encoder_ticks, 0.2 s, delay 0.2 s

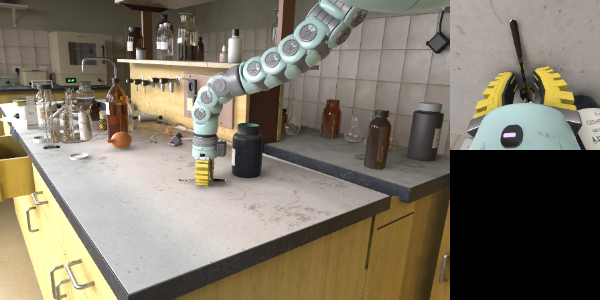R joints -54 11 -12 9 -22 -24 -15, 335 358 13, 1 1 -100, 100 0 1, 29. Torso joints 860. Camera -562 166 332, 96 15 -25, 16 -99 3
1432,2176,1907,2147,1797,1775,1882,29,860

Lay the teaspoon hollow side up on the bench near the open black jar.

1401,2145,1886,2230,1754,1699,1806,79,860
